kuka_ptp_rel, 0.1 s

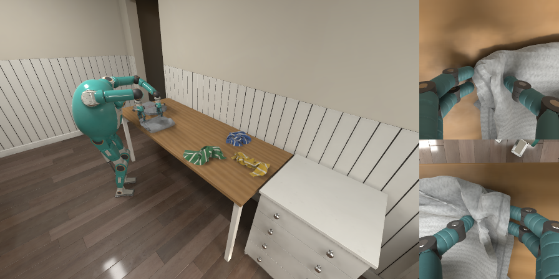R joints 102 7 -95 92 87 -75 -19, 309 109 849, 8 -12 -99, -57 81 -14, 40, tips 0 -29 146, 12 28 147, -12 28 147. L joints 76 65 -86 94 -89 56 -21, 488 242 828, 9 -19 -98, 40 -89 21, 38, tips 0 28 146, 12 -27 147, -12 -27 147. Torso joints 486. Base. Camera 581 -1679 1666, 22 82 -52, 97 -22 5

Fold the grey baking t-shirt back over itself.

R: GRIP(36.8)
R: SET_thumb({thumb_x 0.0, thumb_y 0.9, thumb_z -0.2})
R: SET_index({index_x 0.0, index_y -1.0, index_z -0.6})
R: SET_middle({middle_x 0.0, middle_y -1.6, middle_z -0.5})
L: GRIP(24.2)
L: SET_thumb({thumb_x 0.0, thumb_y -4.4, thumb_z -1.3})
L: SET_index({index_x 0.0, index_y 3.2, index_z -0.8})
L: SET_middle({middle_x 0.0, middle_y 2.9, middle_z -0.8})
